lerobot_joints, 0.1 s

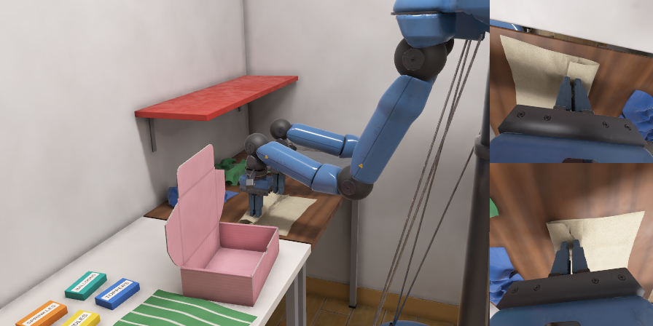R joints -18 21 86 -1 -104 -73, 551 -66 39, 6 0 -100, -100 -1 -6, 10. L joints -9 18 90 0 -105 -80, 548 140 39, 6 -1 -100, 100 1 6, 9. Torso joints 665. Base. Camera -22 1369 642, 42 -86 -31, -90 -42 -5
{"right_j1.pos": -18.0, "right_j2.pos": 21.3, "right_j3.pos": 85.6, "right_j4.pos": -0.9, "right_j5.pos": -103.5, "right_j6.pos": -72.7, "right_grip.pos": 11, "left_j1.pos": -9.3, "left_j2.pos": 18.1, "left_j3.pos": 90.5, "left_j4.pos": -0.3, "left_j5.pos": -105.1, "left_j6.pos": -80.4, "left_grip.pos": 9, "t1.pos": 665.0, "forward.pos": 0.0, "left.pos": 0.0, "turn_left.pos": 0.0}

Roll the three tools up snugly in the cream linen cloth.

{"right_j1.pos": -18.3, "right_j2.pos": 20.4, "right_j3.pos": 86.5, "right_j4.pos": -0.9, "right_j5.pos": -103.9, "right_j6.pos": -72.4, "right_grip.pos": 10, "left_j1.pos": -9.4, "left_j2.pos": 17.1, "left_j3.pos": 91.4, "left_j4.pos": -0.3, "left_j5.pos": -105.3, "left_j6.pos": -80.3, "left_grip.pos": 10, "t1.pos": 664.8, "forward.pos": -0.1, "left.pos": 0.0, "turn_left.pos": 0.0}
